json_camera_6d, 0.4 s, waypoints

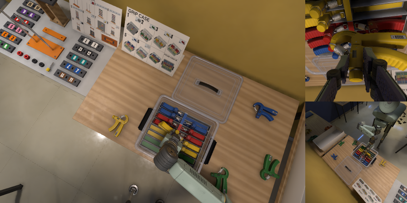R 112 173 847, 26 -15 95, -82 -55 14, 22. Base. Camera 1090, 0 -24 -97
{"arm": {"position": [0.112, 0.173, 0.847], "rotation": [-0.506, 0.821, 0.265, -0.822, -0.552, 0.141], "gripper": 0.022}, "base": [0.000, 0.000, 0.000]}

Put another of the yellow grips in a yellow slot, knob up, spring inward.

{"arm": {"position": [0.065, 0.167, 0.865], "rotation": [-0.340, 0.866, 0.368, -0.889, -0.423, 0.173], "gripper": 0.013}, "base": [0.000, 0.000, 0.000]}
